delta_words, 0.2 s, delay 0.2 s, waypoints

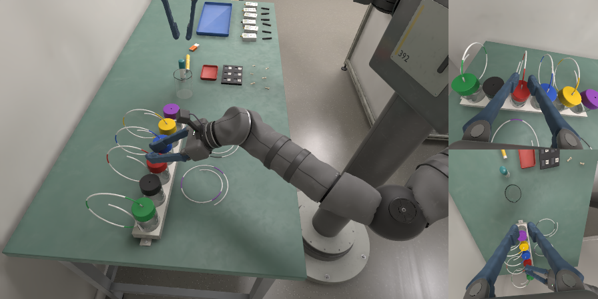R -112 397 780, 0 100 0, 100 0 -7, 20. L -165 548 439, -87 49 8, 9 0 100, 20. Camera 1490, 3 77 64, 100 -3 0

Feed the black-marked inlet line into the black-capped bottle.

R right 0 tipaway 0 L right 12 up 14 near 1 tipnear 1 tipright 5
